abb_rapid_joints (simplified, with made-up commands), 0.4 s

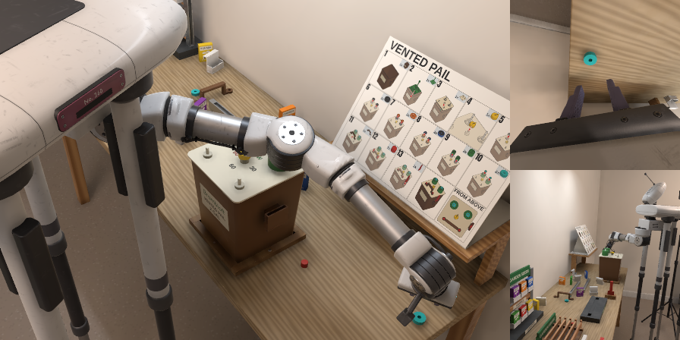R joints 66 88 114 46 101 84 -117, 382 -673 93, 48 2 -88, -3 100 0, 43. Torso joints 681. Base. Camera -485 -723 1117, 66 36 -65, 49 -87 1
MoveAbsJ [65.8,88.0,114.2,45.8,100.9,83.5,-117.3], v10, fine, tool0;
g_MoveTo 42.8;
Set_torso [681.2];
Set_base [0.0,0.0,0.0];

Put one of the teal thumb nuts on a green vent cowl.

MoveAbsJ [65.7,87.7,114.3,46.1,101.1,83.2,-117.6], v20, fine, tool0;
Set_base [0.0,0.1,0.0];
